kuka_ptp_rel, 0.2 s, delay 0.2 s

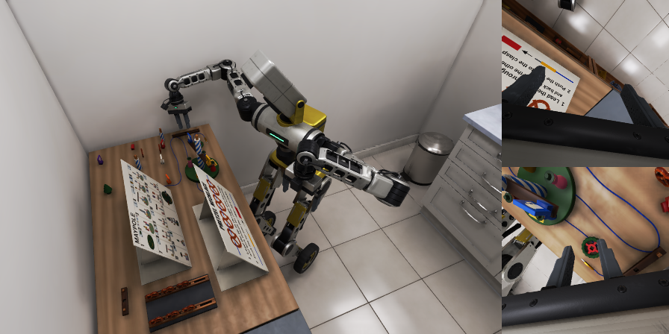R joints 74 120 -75 105 -62 88 -40, 218 -510 156, 9 33 -94, 44 -86 -26, 34. L joints 133 65 -94 120 125 -110 61, 299 260 314, 0 0 -100, 0 100 0, 110. Torso joints 341. Base. Camera 891 604 1147, -50 -48 -72, -69 72 -1

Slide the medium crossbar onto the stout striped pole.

R: PTP_REL {A1 -0.79, A2 -1.25, A3 -1.34, A4 -1.79, A5 -3.58, A6 0.48, A7 5.82}
L: PTP_REL {A1 -0.04, A2 0.02, A3 -0.02, A4 0.06, A5 -0.04, A6 0.06, A7 0.01}
